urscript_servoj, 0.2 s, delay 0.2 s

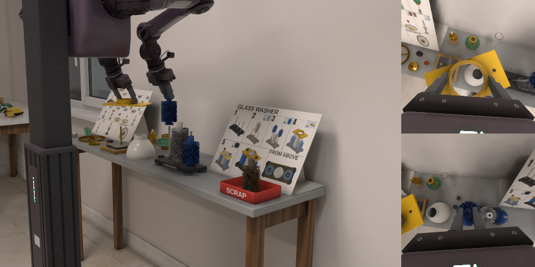R joints 95 -9 -111 93 -69 -25 1, 444 127 1031, 48 9 -87, 19 -98 0, 21. L joints 88 98 -119 131 -37 -35 -65, 386 368 1000, 48 8 -87, 17 -98 0, 93. Torso joints 874. Base. Camera -641 -1403 1221, 62 76 -18, 77 -63 1
servoj([1.6660, -0.1587, -1.9374, 1.6273, -1.1966, -0.4430, 0.0215]) # right
rq_move(207) # right
servoj([1.5349, 1.7144, -2.0764, 2.2840, -0.6515, -0.6143, -1.1320]) # left
rq_move(39) # left
set_torso([0.874])
set_base([0.000, 0.000, 0.0000])

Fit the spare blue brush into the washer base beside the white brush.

servoj([1.6564, -0.1572, -1.9488, 1.6232, -1.1844, -0.4515, 0.0154]) # right
rq_move(233) # right
servoj([1.5352, 1.7156, -2.0759, 2.2849, -0.6517, -0.6143, -1.1326]) # left
rq_move(74) # left
